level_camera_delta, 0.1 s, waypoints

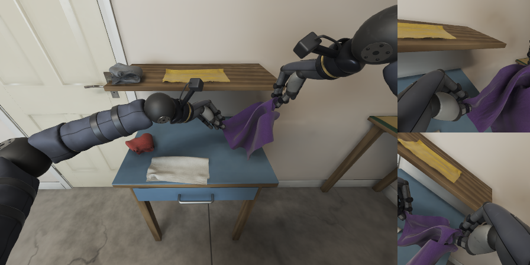R 222 194 395, -11 97 19, -11 -21 97, 1, tips 15 37 125, 21 53 126, 4 54 126, -13 47 121, -28 48 109. L 78 289 418, 74 67 -4, -16 11 -98, 0, tips 14 -38 125, 21 -51 126, 4 -48 126, -13 -47 122, -27 -49 109. Base. Head 0 38. Camera 1330, 0 62 79, 100 0 0

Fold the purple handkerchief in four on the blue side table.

R511513498500500496499t501514495i500492497m500494497l500501500 L498485491505496516500t501484495i499510496m500503499r500500500l500500500 B500500501 E500500
